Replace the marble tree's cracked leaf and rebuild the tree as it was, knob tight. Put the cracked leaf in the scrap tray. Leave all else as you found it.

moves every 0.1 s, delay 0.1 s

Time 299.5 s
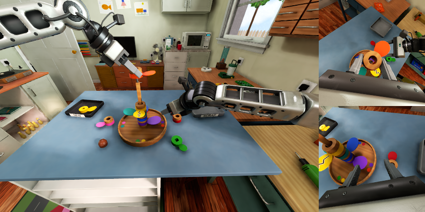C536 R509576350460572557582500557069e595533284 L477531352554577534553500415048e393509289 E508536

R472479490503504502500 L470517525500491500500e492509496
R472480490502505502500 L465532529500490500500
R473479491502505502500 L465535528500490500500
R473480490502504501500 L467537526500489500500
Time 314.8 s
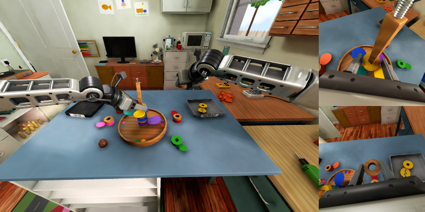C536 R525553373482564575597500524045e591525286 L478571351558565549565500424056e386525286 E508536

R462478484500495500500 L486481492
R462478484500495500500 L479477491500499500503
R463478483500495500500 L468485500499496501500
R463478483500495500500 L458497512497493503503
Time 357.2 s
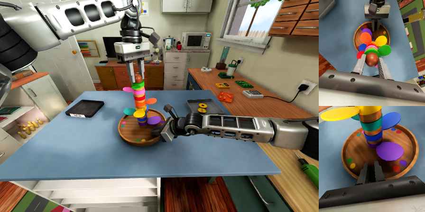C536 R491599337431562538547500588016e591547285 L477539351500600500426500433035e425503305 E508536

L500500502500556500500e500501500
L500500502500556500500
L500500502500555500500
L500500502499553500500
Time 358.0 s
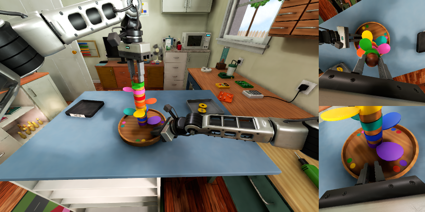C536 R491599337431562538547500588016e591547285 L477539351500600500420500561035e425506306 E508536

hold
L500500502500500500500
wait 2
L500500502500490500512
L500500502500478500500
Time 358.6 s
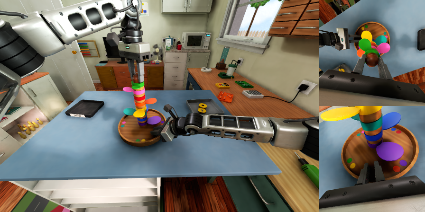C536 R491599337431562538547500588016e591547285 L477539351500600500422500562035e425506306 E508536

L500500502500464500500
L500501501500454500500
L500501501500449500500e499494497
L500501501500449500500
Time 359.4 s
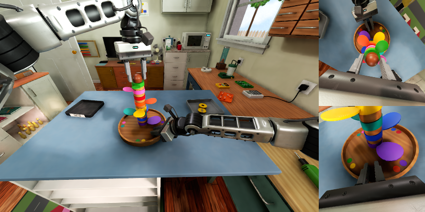C536 R491599337431562538547500588016e591547285 L477539351500600500417500444047e425503305 E508536

L500501501500449500500
L500501501500449500500
L500501501500448500500
L500500501500448500500
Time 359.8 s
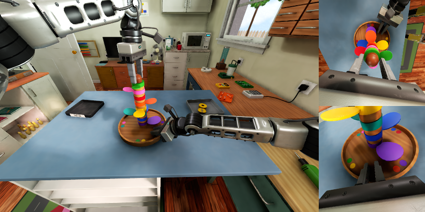C536 R491599337431562538547500588016e591547285 L477539351500600500479500402047e425501304 E508536

L500501501500448500500
L500501502500448500500e501493496
L500501501500449500500
L500500501500449500500
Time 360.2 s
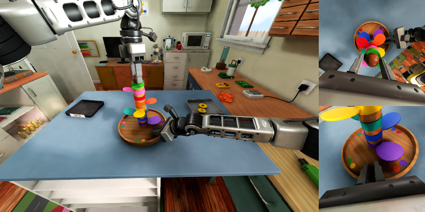C536 R491599337431562538547500588016e591547285 L477539351500600500554500416047e425499303 E508536

L500501501500448500500
L500501502500448500500
L500501501500449500500e502492496
L500500501500449500500
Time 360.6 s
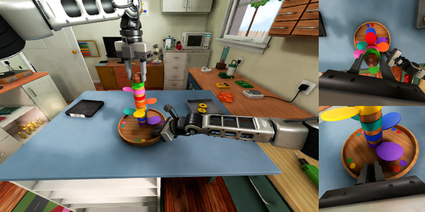C536 R491599337431562538547500588016e591547285 L477539351500600500597500477047e426496302 E508536

L500501501500448500500
L500501502500448500500
L500501501499448500500
L500501501500448500500
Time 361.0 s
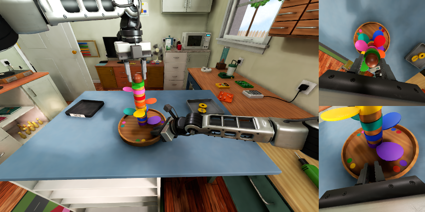C536 R491599337431562538547500588016e591547285 L477539351500600500586500552047e427493300 E508536

L500501501500449500500e504490495
L500501501500449500500
L500500501500448500500
L500501501499450500500
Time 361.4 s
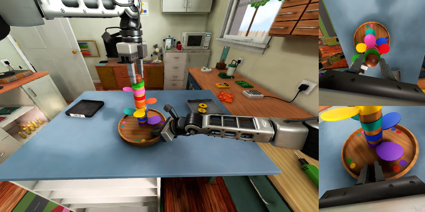C536 R491599337431562538547500588016e591547285 L477539351500600501525499597047e428490298 E508536

L500501502499460500500
L500501502500474500478
L499501501500495500500
L500501500500515500500
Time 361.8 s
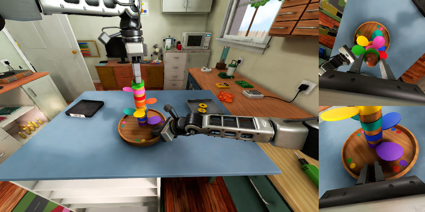C536 R491599337431562538547500588016e591547285 L477539351500600500467500594047e429487297 E508536

L499501502500532500500
L499501502500541500500
L499501502500544500500
L500501502500545500500
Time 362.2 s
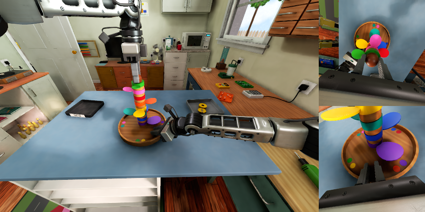C536 R491599337431562538547500588016e591547285 L477539351500600500506500600035e428489298 E508536

L500501502500545500500e498504502
L499501502500546500500
L499501502500546500500
L500501502500544500500
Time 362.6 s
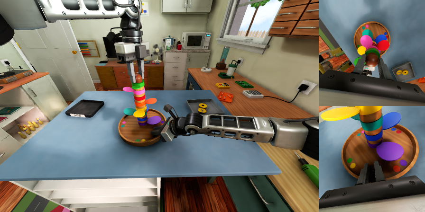C536 R491599337431562538547500588016e591547285 L477539351500600500567500574035e427492300 E508536

L500501501500487500500
hold
hold
hold
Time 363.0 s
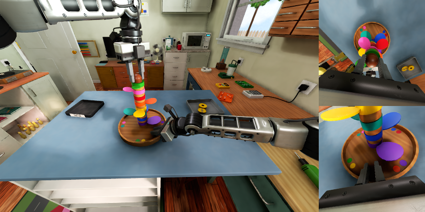C536 R491599337431562538547500588016e591547285 L476539351500600500571500570034e427493300 E508536

hold
L500501501500510500500
L500501501500520500500
L500501501500522500500
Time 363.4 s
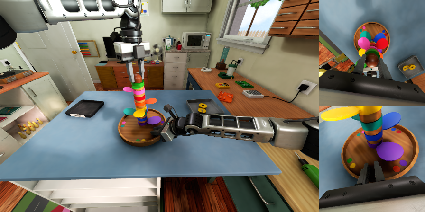C536 R491599337431562538547500588016e591547285 L476539351500600500577500564034e427493300 E508536

L500501500499518500500
L500501500499511500500
hold
hold
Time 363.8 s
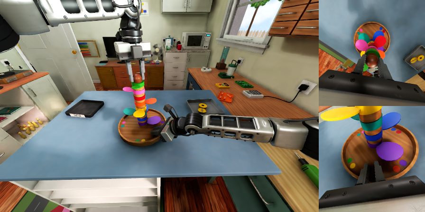C536 R491599337431562538547500588016e591547285 L477539351500600500588500547034e426494301 E508536

L500501501
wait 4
L500502500
hold
hold
L500501501500500500500
hold
hold
hold
L500501501500500500536
hold
hold
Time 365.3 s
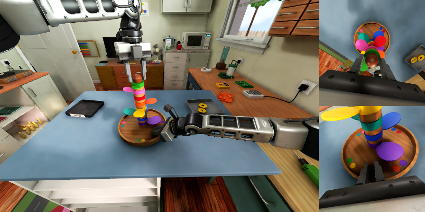C536 R491599337431562538547500588016e591547285 L477539351500600500588500547061e426494301 E508536

hold
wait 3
R503508499
R503502498498500497512
R507491496 L500497501
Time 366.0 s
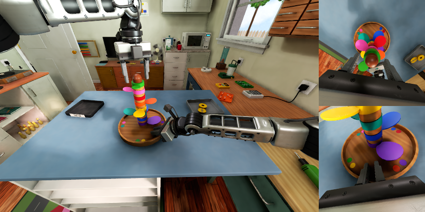C536 R491599336432563537548500588017e591547285 L477539351500600500588500547070e426494301 E508536

R513478493499500499525 L500491500500501500500
R522466489 L500481498500502500500
R529463485500500500520 L499473498500501500509
R530465484e530475478 L488475491
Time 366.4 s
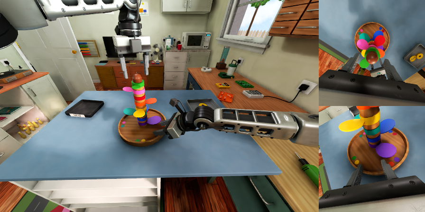C536 R500587331432564537548500588073e601539279 L476532351500600500589500546079e428491299 E508536

R528468485500500500507 L475483481500500500511
R520476488 L465492475
R513485492 L463498472500500500507
R507493497 L465500474
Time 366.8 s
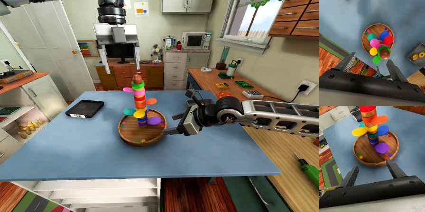C536 R509577327432564537548500588080e608533273 L465528343500600501589500546097e418490295 E508536

L469500478499500500503
L478501484
L487501490
L494500495
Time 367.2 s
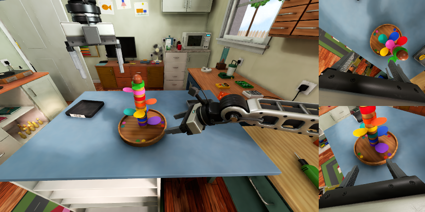C536 R510576326432564537548500588080e610532271 L454528334500600500589500546100e403492287 E508536

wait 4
L500500500
hold
L500500499
hold
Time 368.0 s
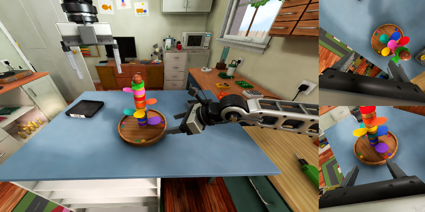C536 R510576326432564537548500588080e610532271 L453528333500600500589500546100e402492286 E508536

hold
hold
hold
hold
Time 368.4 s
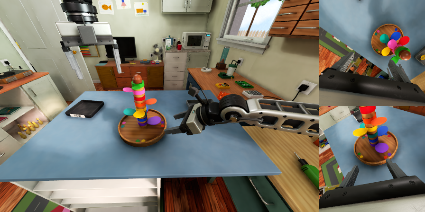C536 R510576326432564537548500588080e610532271 L453528333500600500589500546100e402492286 E508536

hold
hold
hold
hold
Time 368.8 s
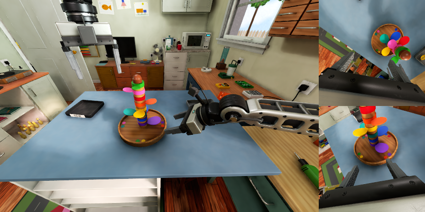C536 R510576326432564537548500588080e610532271 L453528333500600500589500546100e402492286 E508536

done
